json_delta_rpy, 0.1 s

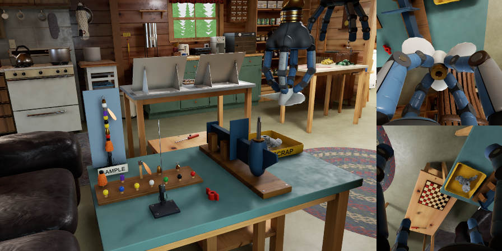R 718 53 423, 0 0 -100, 0 100 0, 195, tips 0 -110 179, 109 0 179, 0 109 179, -109 0 179. L 471 305 290, 0 0 -100, 84 -54 0, 32, tips 0 26 178, 27 0 178, 0 -26 178, -25 0 179. Camera -388 605 439, 96 0 -29, -2 -100 -3

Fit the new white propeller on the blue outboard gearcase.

{"left": {"position": {"x": -5.6, "y": 18.4, "z": 0.2}, "grip": 0.09}}
